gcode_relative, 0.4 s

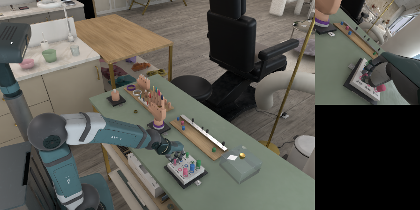R 450 98 60, 4 1 -100, 98 21 4, 3, tips 15 39 124, 24 55 125, 6 57 124. Camera 160 -538 870, 26 76 -59, 94 -33 -1

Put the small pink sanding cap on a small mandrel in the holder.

G91 G1 X0.0 Y-0.1 Z-2.4 A0.0 B0.0 C0.0 S0.0
